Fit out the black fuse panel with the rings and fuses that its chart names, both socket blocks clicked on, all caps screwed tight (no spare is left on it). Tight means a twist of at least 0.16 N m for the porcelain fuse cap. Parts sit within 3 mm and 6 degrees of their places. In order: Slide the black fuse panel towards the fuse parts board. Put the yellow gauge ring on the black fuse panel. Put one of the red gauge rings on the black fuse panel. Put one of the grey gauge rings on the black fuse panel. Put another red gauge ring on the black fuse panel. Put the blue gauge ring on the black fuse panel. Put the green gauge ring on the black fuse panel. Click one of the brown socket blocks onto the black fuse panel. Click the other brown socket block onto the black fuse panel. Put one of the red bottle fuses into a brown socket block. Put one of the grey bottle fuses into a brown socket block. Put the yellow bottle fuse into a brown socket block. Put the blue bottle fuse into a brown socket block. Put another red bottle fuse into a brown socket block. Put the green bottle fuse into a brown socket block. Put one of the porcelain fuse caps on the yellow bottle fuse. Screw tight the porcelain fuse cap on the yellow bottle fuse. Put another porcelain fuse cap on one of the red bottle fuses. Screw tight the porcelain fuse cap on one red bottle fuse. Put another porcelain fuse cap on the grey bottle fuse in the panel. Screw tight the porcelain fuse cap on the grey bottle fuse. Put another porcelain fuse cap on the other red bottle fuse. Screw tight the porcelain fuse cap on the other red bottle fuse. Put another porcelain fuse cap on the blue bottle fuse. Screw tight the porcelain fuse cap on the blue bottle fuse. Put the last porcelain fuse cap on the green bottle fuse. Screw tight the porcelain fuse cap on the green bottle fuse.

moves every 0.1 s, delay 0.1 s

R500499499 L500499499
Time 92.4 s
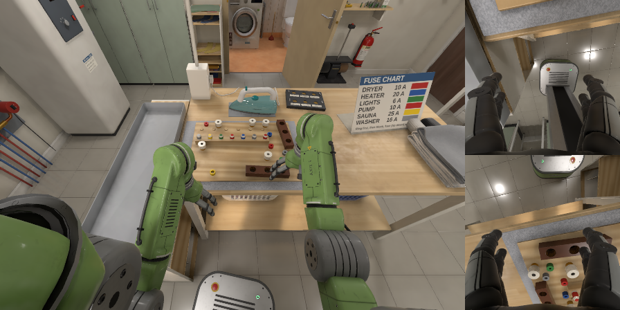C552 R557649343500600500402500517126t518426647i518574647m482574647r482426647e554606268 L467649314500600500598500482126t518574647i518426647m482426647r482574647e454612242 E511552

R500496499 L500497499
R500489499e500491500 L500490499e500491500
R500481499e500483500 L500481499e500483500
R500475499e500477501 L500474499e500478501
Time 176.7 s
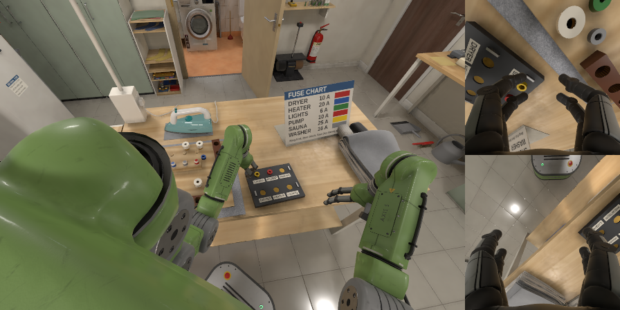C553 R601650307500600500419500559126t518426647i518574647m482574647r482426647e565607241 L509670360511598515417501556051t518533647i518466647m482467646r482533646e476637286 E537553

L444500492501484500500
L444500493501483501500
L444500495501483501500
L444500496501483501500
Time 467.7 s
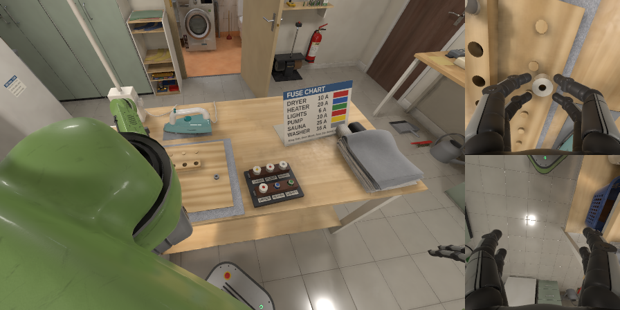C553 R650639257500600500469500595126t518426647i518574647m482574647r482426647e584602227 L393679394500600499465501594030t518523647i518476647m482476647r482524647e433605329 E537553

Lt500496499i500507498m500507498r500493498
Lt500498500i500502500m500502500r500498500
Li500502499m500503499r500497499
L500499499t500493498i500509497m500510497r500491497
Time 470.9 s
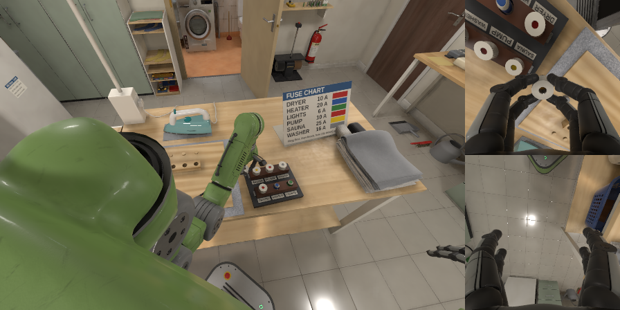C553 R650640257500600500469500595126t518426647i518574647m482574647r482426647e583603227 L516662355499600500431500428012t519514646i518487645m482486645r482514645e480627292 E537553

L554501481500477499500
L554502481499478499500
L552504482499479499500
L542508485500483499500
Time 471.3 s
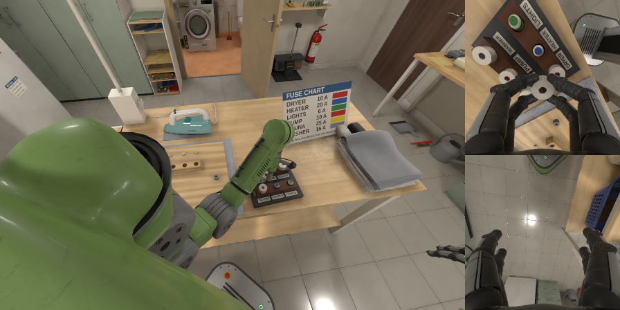C553 R650640257500600500469500595126t518426647i518574647m482574647r482426647e583603227 L538663348499600500457499410012t519514646i518487645m482486645r482514645e489628294 E537553

L529511489500488499500
L514508494500493499500
L504503498t499489495i501515494m501515493r501485494
hold
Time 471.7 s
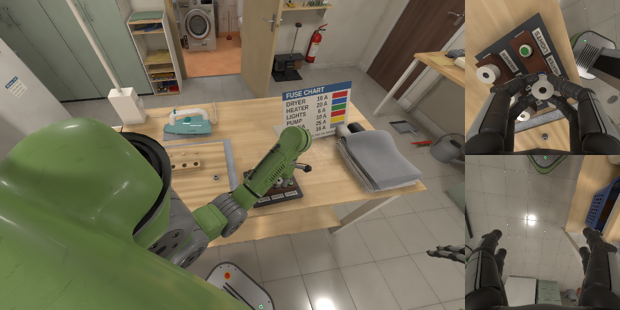C553 R649640257500600500469499595126t518426647i518574647m482574647r482426647e583603227 L549667344499600500471499404012t519514646i518487645m482486645r482514645e496631295 E537553

hold
Li501515494m501515494r501485494
Li501515494m501515494r501485494
Li501515494m501515494r501485494
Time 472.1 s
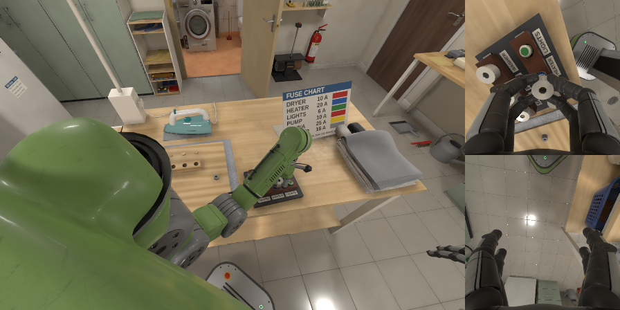C553 R650640257500600501469499595126t518426647i518574647m482574647r482426647e583603227 L549667344500600500471500404012t519514646i518487645m482486645r482514645e496631295 E537553

L498499500i501515494m501516493r501485494
Li501515494m501516493r501485494
Li501515494m501516493r501485494
L498499500i501515494m501516493r501485494
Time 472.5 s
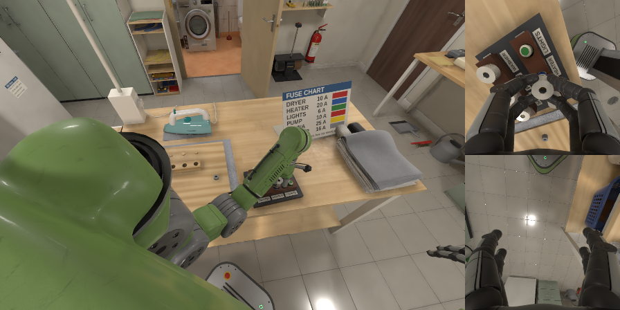C553 R650640257500600500469499595126t518426647i518574647m482574647r482426647e583603227 L549667344500600500471500404012t519514646i518486645m482486645r482514645e496631295 E537553

Li501515494m501516493r501485494
L499502500i501515494m501516493r501485494
L499506500i501515494m501516493r501485494
L499510500i501515494m501516493r501485494
L499511499i501515494m501516493r501485494
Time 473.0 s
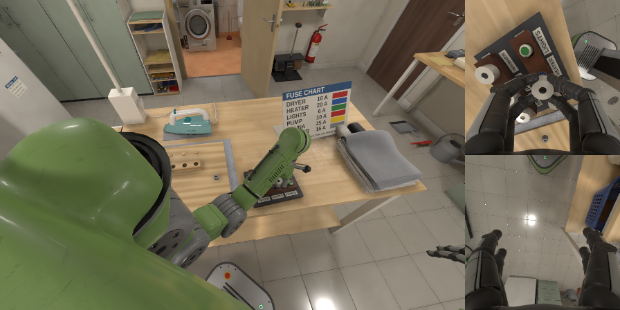C553 R650640257500600500469499595126t518426647i518574647m482574647r482426647e583603227 L549669345500600500471499404012t519514646i518486645m482486645r482514645e496632295 E537553

L499509499i502515494m502516493r502485494
L499506500i502515494m502516493r502485494
L498504500i502515494m502516493r502485494
L498502500i502515494m502516493r502485494
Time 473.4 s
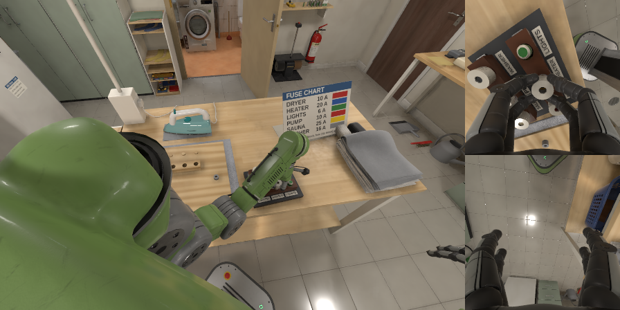C553 R650640257500600500469499595126t518426647i518574647m482574647r482426647e583603227 L549672345500600500471499404012t519514646i518486645m482486645r482514645e495634295 E537553

L499502499i502515494m502516493r502485494
L499502499i502515494m502516493r502485494
Li502515494m502515494r502485494
Li502515494m502515493r502485494
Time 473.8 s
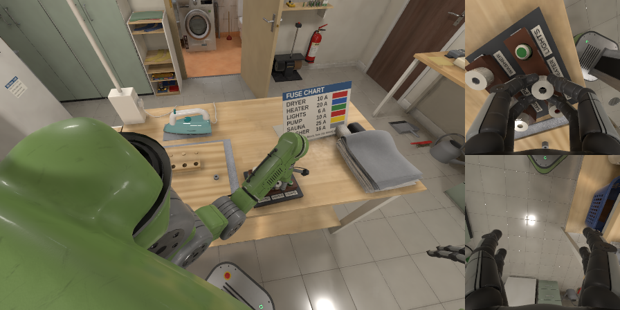C553 R650640257500600501469499595126t518426647i518574647m482574647r482426647e583603227 L549673345500600500471500404012t519514646i518487645m482486645r482514645e495635295 E537553

Li502515494m502515493r502485494
L499500500i502515494m502516493r502485494
Li502515494m502515494r502485494
L499500500500512500500i502515494m502515494r502485494
L499500500500533499500i502514494m502515494r502485494
L499500500500549499500i502515494m502515494r502485494
L498501500501555500500i502514494m502515494r502485494
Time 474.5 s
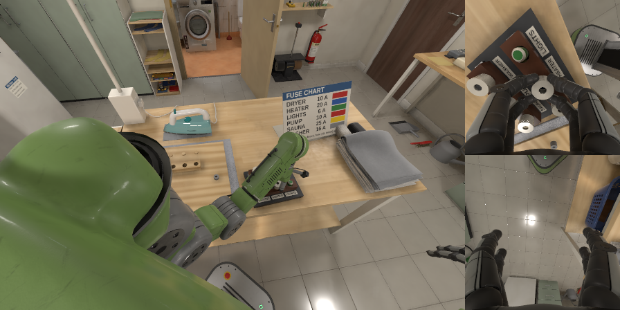C553 R650640257500600501469499595126t518426647i518574647m482574647r482426647e583603227 L549673345500600500453500412011t519514646i518487645m482486645r482514645e495634295 E537553

L499501500501556500500i502515494m502515494r502485494
L499501500500555500500i502515494m502515494r502485494
L498500500500555500500i502515494m502515494r502485494
L498500500500556500500i502515494m502515494r502485494
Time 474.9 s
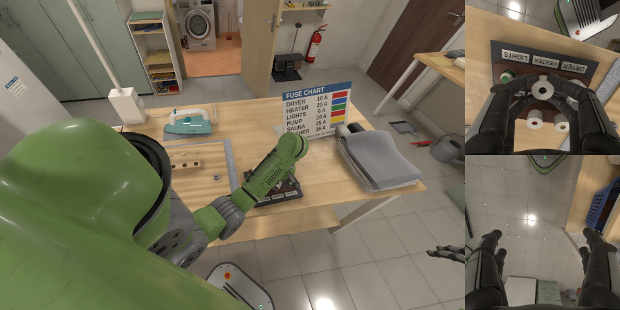C553 R650640257500600501469499595126t518426647i518574647m482574647r482426647e583603227 L549674345500600500408500461011t519514645i518487645m482486645r482514645e495632294 E537553

L499501500500556500500i502515493m502516493r502485493
L499501500500556500500i502515493m502516493r502485493
L498500500500556500500i502515493m502515493r502485493
L498500500500555500500i502515494m502515493r502485494
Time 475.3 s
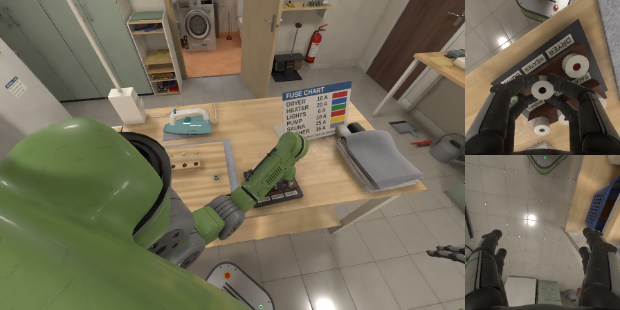C553 R650640257500600501469499595126t518426647i518574647m482574647r482426647e583603227 L549674345500600500412500547012t519514645i518486645m482486645r482513645e494630294 E537553

L499501500500556500500i502515494m502516493r502486494
L498500500500556499500i502515493m502516493r502486494
L498500500500556499500i502515493m502516493r502486494
L498500500500555500500i502515493m502516493r502485494
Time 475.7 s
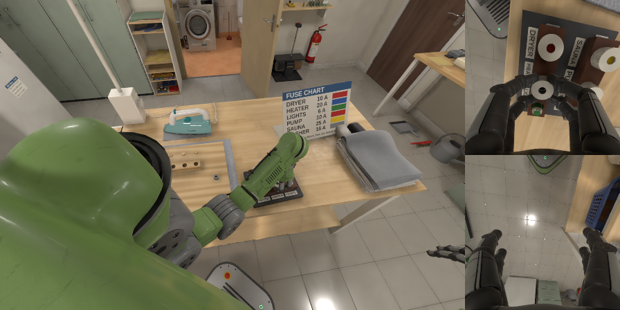C553 R650640257500600501469499595126t518426647i518574647m482574647r482426647e583603227 L549674345500600500471500596011t519514645i518486645m482486645r482513645e494628293 E537553

L498500500501555500500i502515494m502516493r502486494
L498500500500555500500i502515494m502516493r502485494
L498500500500556500500i502515494m502516493r502485494
L498500500500556499500i502515494m502516493r502485494
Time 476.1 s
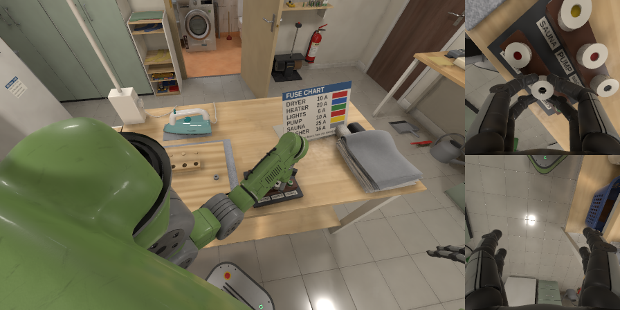C553 R650640257500600501469499595126t518426647i518574647m482574647r482426647e583603227 L549674345500600500547500588011t519514645i518486645m482486645r482513645e493625293 E537553

L498500500500556499500i502515494m502516494r502485494
L498500500500555500500i502515494m502516494r502485494
L499500500500555500500i502515494m502516494r502485494
L499500501500556500500i502515494m502516493r502485494
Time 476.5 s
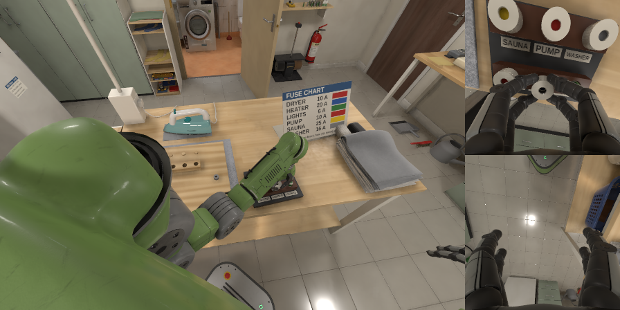C553 R650640257500600501469499595126t518426647i518574647m482574647r482426647e583603227 L549674345500600500596500529011t519514645i518486645m482486645r482514645e493623292 E537553

L498500500500556499500i502515494m502516493r502485494
L498500500500556499500i502515494m502516493r502485494
L499501501500556500500i502515494m502516493r502485494
L499500500500556500500i502515494m502515493r502485493
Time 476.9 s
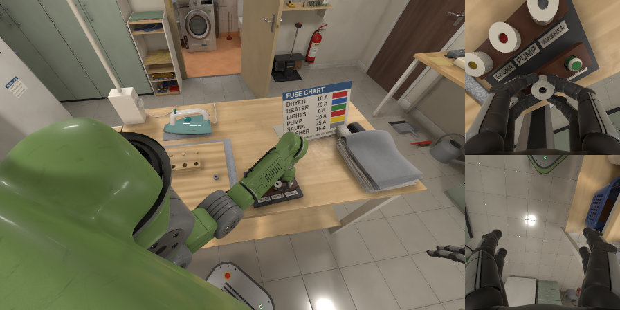C553 R650640257500600501469499595126t518426647i518574647m482574647r482426647e583603227 L549674345500600500588500452011t519514645i518486645m482486645r482514645e492620292 E537553

L498500500500544499500i502515494m502516493r502485494
L498500500500523499500i502515494m502515493r502485493
Li502515494m502515493r502485494e501488501
L499500500i502515494m502515494r502485494
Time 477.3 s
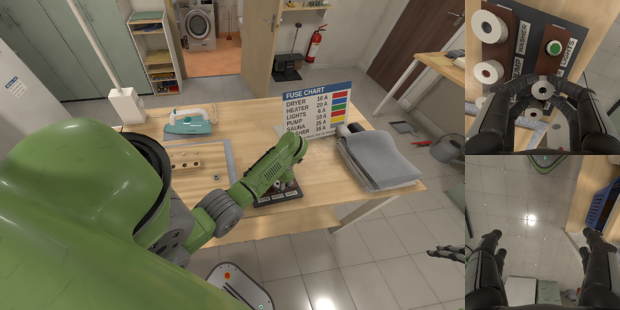C553 R650640257500600500469499595126t518426647i518574647m482574647r482426647e583603227 L549674345500600500546500411011t519514645i518487645m482487645r482514645e492617292 E537553

Li503515494m503515494r503485494
Li503515494m503515494r503485494
Lt499495498i501508497m501508497r501492497
Lt500499500i500501500m500501500r500499500
L499499500t500501500i500499500m500499500r500501500
Lt500501500i500499500m500499500r500501500
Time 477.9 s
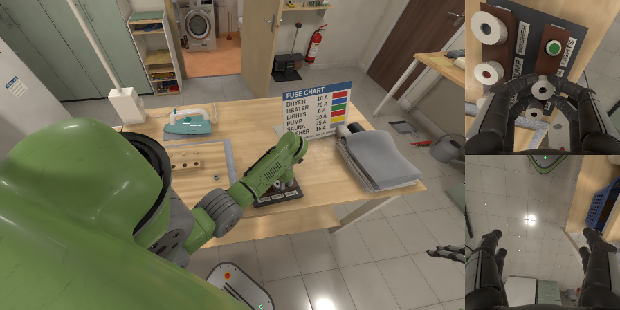C553 R650640257500600501469499595126t518426647i518574647m482574647r482426647e583603227 L549674345500600500546500411014t519516646i518485645m482485646r482515646e492617292 E537553

Lt500502500i500498500m500498500r500501500
Lt500502500i500497500m500497500r500502500
Re501501501 L499500500500488500500t500507500i500492500m500492500r500508500e501494500
L499500500500467500500t500508500i500492500m500492500r500509500
L499499500500450500500t500505501i500494501m500494501r500508501
L498499499500444500500r500503501
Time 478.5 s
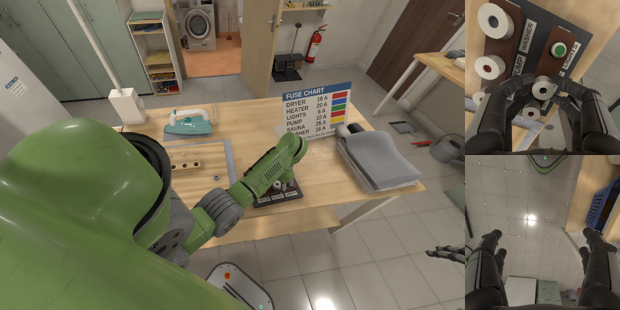C553 R650641257500600500469500595126t518426647i518574647m482574647r482426647e583604227 L549675345500600500556500417025t519521646i518480645m482480646r482520646e492616292 E537553

L499499500500443500500
L499500499500443500500r500499500
L499499499500444500500
L498500499500444501500
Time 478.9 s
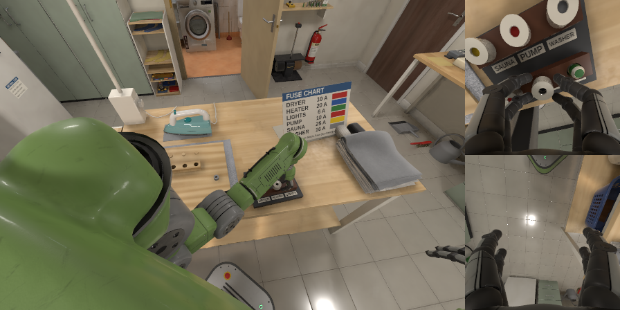C553 R650641257500600501469499595126t518426647i518574647m482574647r482426647e583604227 L549675345500600500600500491033t519524647i518475646m482475647r482525647e492620292 E537553

L499499500500444500500
L499499500500443500500
L499500499500444500500
L499500500500444500500
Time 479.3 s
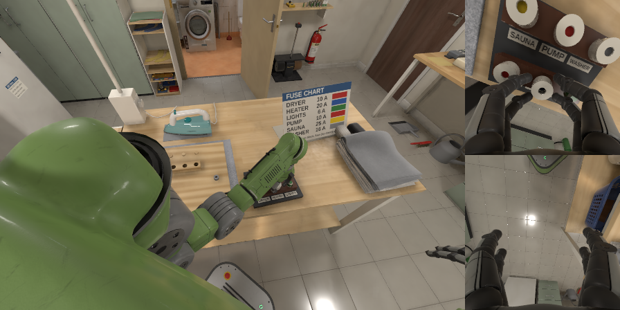C553 R650641257500600500469499595126t518426647i518574647m482574647r482426647e583604227 L549675345500600500576500565033t519524647i518475646m482475647r482525647e493623292 E537553

L499499500500444500500
L499499500500443500500
L499500499500443500500
L499500499499443500500
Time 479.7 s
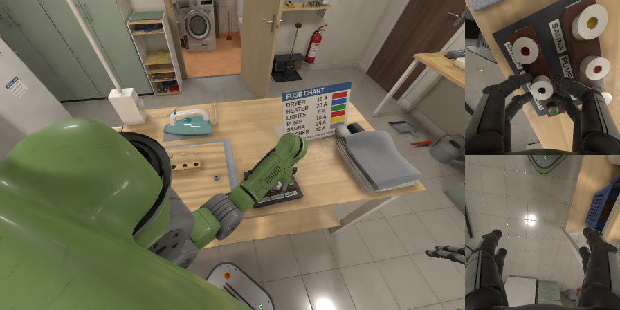C553 R650641257500600500469499595126t518426647i518574647m482574647r482426647e583604227 L549675345500600500507500600033t519524647i518475646m482475647r482525647e493626292 E537553

L499499500499444500500
L499499500500444500500
L499500499500444500500
L498500499500443500500
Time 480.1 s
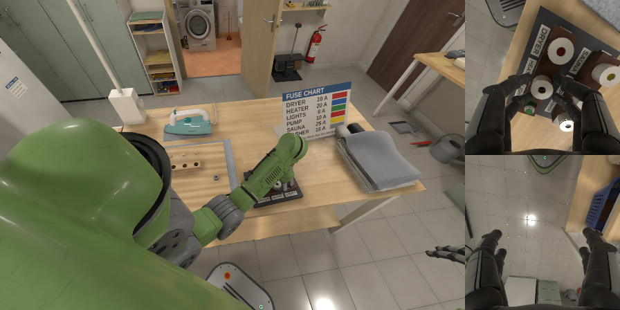C553 R650641257500600500469499595126t518426647i518574647m482574647r482426647e583604227 L549675345500600500433500574033t519524647i518475646m482475647r482525647e494629293 E537553

L498499500500443500500
L499499500500443500500
L499500500500444500500
L499500500500444500500
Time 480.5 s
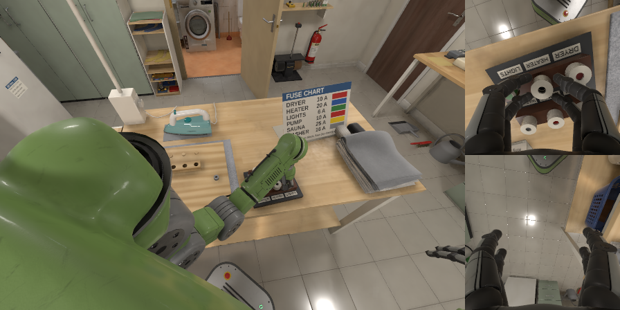C553 R650641257500600501469499595126t518426647i518574647m482574647r482426647e583604227 L549675345500600500400500502033t519524647i518475646m482475647r482525647e494632293 E537553

L499499500500444500500
L499499499500444500500
L499499499500444500500
L498500499500444500500
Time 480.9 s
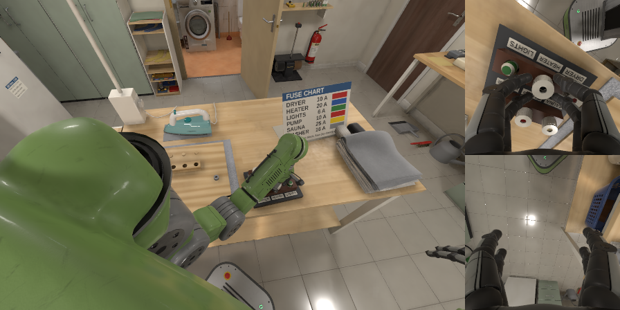C553 R650641257500600500469499595126t518426647i518574647m482574647r482426647e583604227 L549675345500600500428500430033t519524647i518475646m482475647r482525647e495634294 E537553

L498499500500456499500
L499499500500477499500
L499499500500493500500
hold
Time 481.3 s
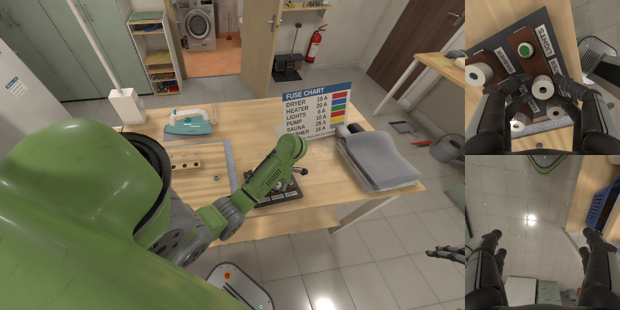C553 R650641257500600500469499595126t518426647i518574647m482574647r482426647e583604227 L549675345500600500480500402033t519524647i518475646m482475647r482525647e495635294 E537553

hold
L499499499t500494500i500505500m500505500r500495500
L498498499i500510500r500490500
Lt500494500i500505500m500505500r500495500
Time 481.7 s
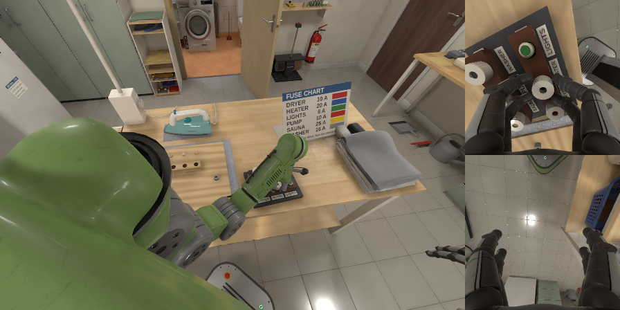C553 R650641257500600500469499595126t518426647i518574647m482574647r482426647e583604227 L549675344500600500481500402027t519521647i518478646m482478647r482522647e495635294 E537553

Lt500495500i500505500m500505500r500495500
Li500503500m500505500r500497500
Lt500497499i500504499m500504499r500496499
Lt500494497i500509497m500507497r500492497
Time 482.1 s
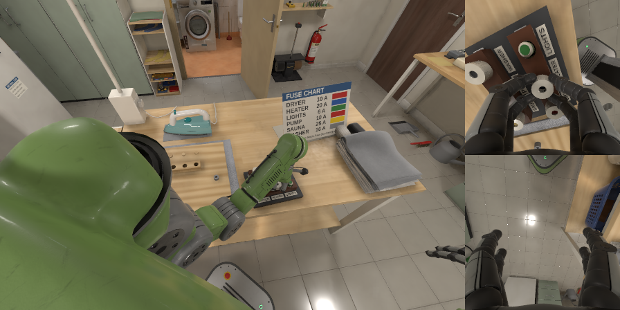C553 R650641257500600501469499595126t518426647i518574647m482574647r482426647e583604227 L548675344500600500481500402018t519516647i518483647m482484647r482516647e495635294 E537553

L499499500500504499500i500508497m500505497r500494497
L499499500500522499500i500508497m500505498r500493498
L499499500500543500500t499493497i500511495m500507497r500491496
L499499499500555500500t499492497i500513495m500508497r500489496
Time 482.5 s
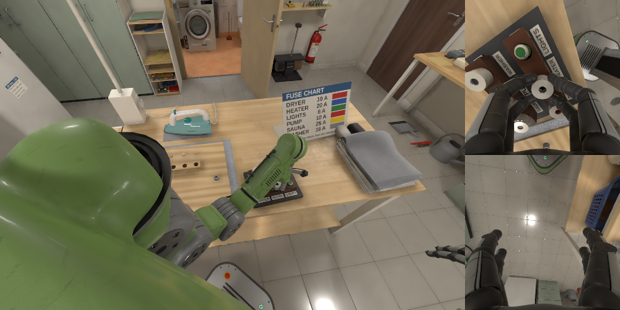C553 R650641257500600500469499595126t518426647i518574647m482574647r482426647e583604227 L548675344500600500462500408015t519515646i518484646m482486645r482515646e494635294 E537553

L499499499500557500500t499491496i500515494m500510496r500487495
L499499499500557499500t500490496i500516493m500512495r500486494
L499499499500557499500t500489495i500518492m500514494r500484493
L499499499500557500500
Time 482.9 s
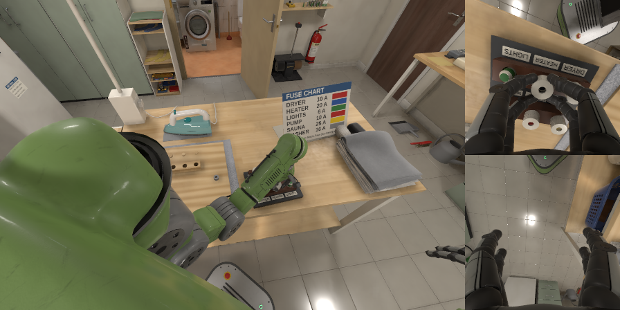C553 R650641257500600500469500595126t518426647i518574647m482574647r482426647e583604227 L548675344500600500407500464013t519514646i518485646m482487645r482513645e494633293 E537553

L499498499500557500500
L499498499500557500500i500519492r500485494
L498498499500557499500
L498498499500557499500
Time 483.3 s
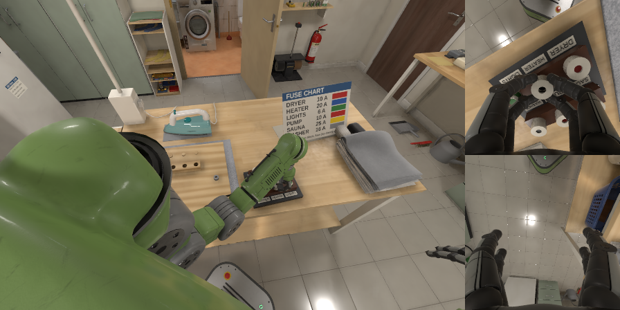C553 R650641257500600500469500595126t518426647i518574647m482574647r482426647e583604227 L549675344500600499409500542013t519514645i518485646m482487645r482513645e494631293 E537553

L498499499500557500500
L498499499501557500500
L498498499501557500500
L498498499500557500500
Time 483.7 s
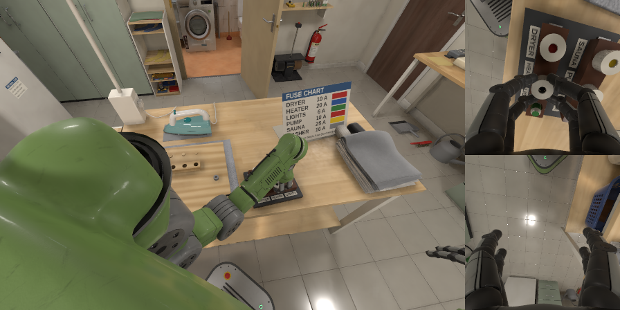C553 R649641257500600500469499595126t518426647i518574647m482574647r482426647e583604227 L549675344500600500467500595013t519514645i518485646m482487645r482513645e493629293 E537553

L497499499500557500500
L497499500500557499500
L497498500500557500500
L497498500500557500500
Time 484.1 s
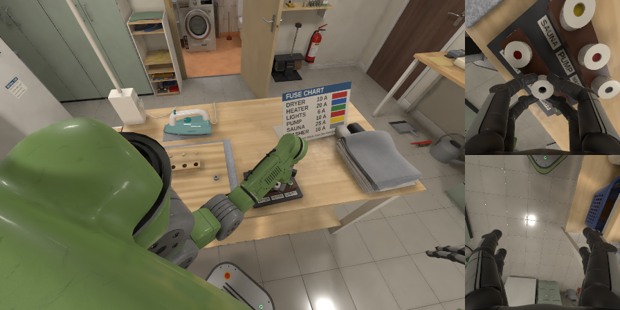C553 R649641257500600500469499595126t518426647i518574647m482574647r482426647e583604227 L549676344500600500546500589013t519514645i518485646m482487645r482513645e493627292 E537553

L498499500500557500500
L498499500500557499500m500512495r500485493
L498498500500557499500
L498499501501557500500
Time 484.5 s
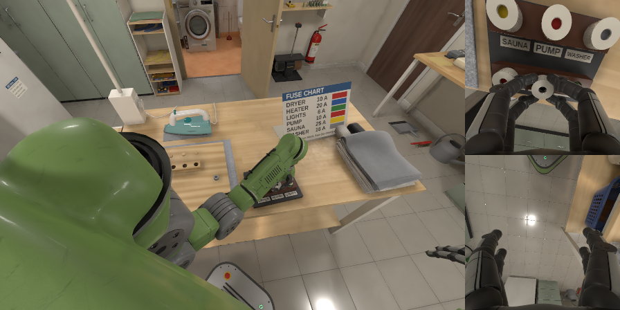C553 R650641257500600500469499595126t518426647i518574647m482574647r482426647e583604227 L549676344500600500596500528013t519514645i518485646m482488645r482513645e493624292 E537553

L498499501501557500500
L498498501500558500500
L498498501500557499500
L499498501500557499500
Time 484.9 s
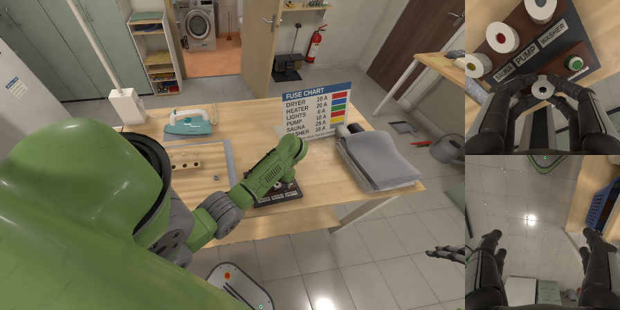C553 R650641257500600501469499595126t518426647i518574647m482574647r482426647e583604227 L548676344499600500587500450013t519514645i518485646m482488645r482513645e492621292 E537553

L499498500500553500500
L499498500500535500500
hold
Lt499492497i500516493m500508497r500488495
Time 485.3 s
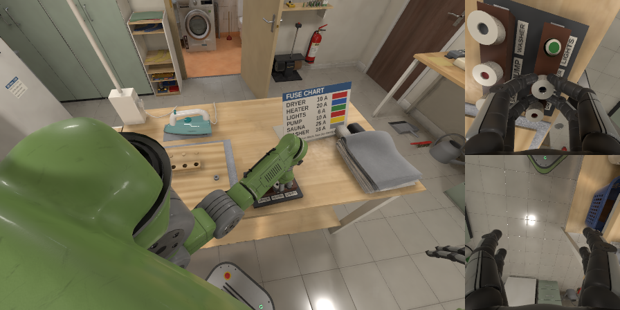C553 R650641257500600500469500595126t518426647i518574647m482574647r482426647e583604227 L549676344500600500542500409013t519514645i518485646m482488645r482513645e492618292 E537553

Lt499494497i500513494m500505498r500491496
Lt499495498i500510496m500504498r500493497
Lt500498499i500504499m500502499r500497499
Lt501500500i500499500m500501500r500499500
Lt500501500i500499500m500499500r500501500
L499498500t500501500i500499500m500499500
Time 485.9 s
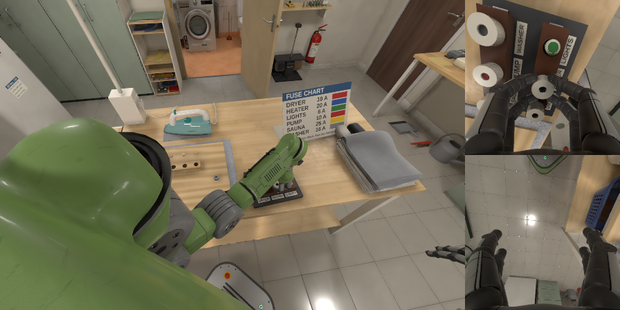C553 R650641257500600500469499595126t518426647i518574647m482574647r482426647e583604227 L549676344500600500543500409016t520516646i518483646m482486645r482515646e492618292 E537553

Lt500502499i500498499m500498499r500502499
L499498500500497500500t500505500i500494500m500494500r500506500
L499499499500478500500t499508500i500493500m500490501r500509500
L499500499500457500500t499506501i500495501
L499500499500446500500m500495501r500504501
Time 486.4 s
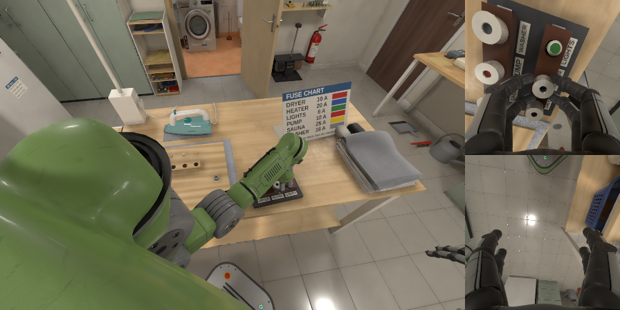C553 R650641257500600500469499595126t518426647i518574647m482574647r482426647e583604227 L549675345500600500553500415027t519521646i518478646m482480645r482521646e492618292 E537553

L498500500500443500500
L498500499500443500500
L499500499500443500500
L499499500500443500500
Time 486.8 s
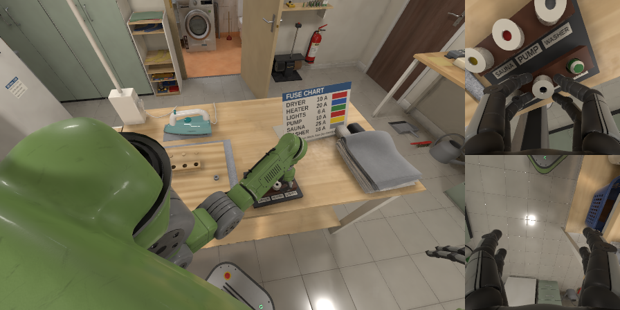C553 R650641257500600500469499595126t518426647i518574647m482574647r482426647e583604227 L549675344500600500597500477033t519525647i518476647m482476646r482525647e492622292 E537553

L499500500500443500500
L499500499500443500500
L499500499500443500500
L498499499500443500500
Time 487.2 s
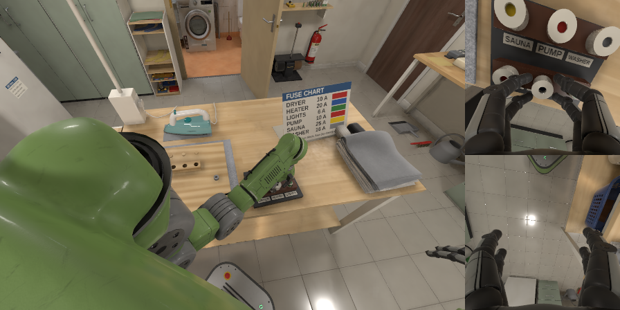C553 R650641257500600500469499595126t518426647i518574647m482574647r482426647e583604227 L549675344500600500584500555033t519525647i518476647m482476646r482525647e493625292 E537553

L498499500500443500500
L499500500499443500500
L499500500499443500500
L499499500500443500500
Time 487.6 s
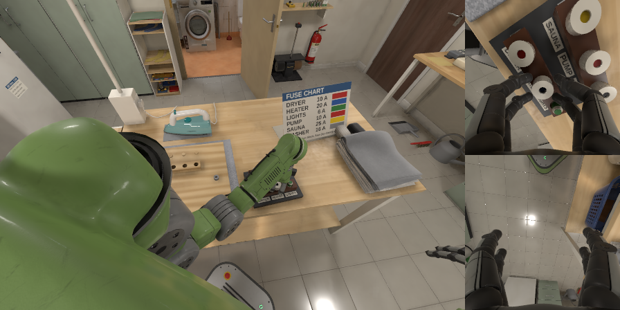C553 R650641257500600501469499595126t518426647i518574647m482574647r482426647e583604227 L549675344500600500519500598033t519525647i518476647m482476646r482525647e493628293 E537553

L499499499500444500500
L499499499500444500500
L499500499500443500500
L499499500500443500500
